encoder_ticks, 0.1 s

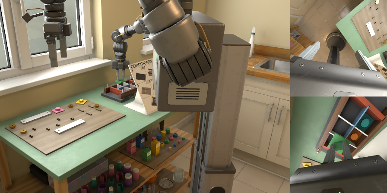R joints 73 85 -100 61 -65 12 -25, 303 -768 109, 0 1 -100, -100 -7 0, 23. L joints 150 -3 -135 104 -29 48 -160, 455 35 452, 0 0 -100, 0 -100 0, 110. Torso joints 872. Base. Camera 195 936 693, -3 -92 -38, -100 2 2
2874,3014,910,2747,1309,2184,1763,23,3755,2014,517,3232,1717,2597,223,110,872,0,0,2048

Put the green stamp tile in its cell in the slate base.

2841,2987,892,2635,1337,2243,1695,0,3755,2014,516,3232,1717,2597,222,110,872,0,0,2048
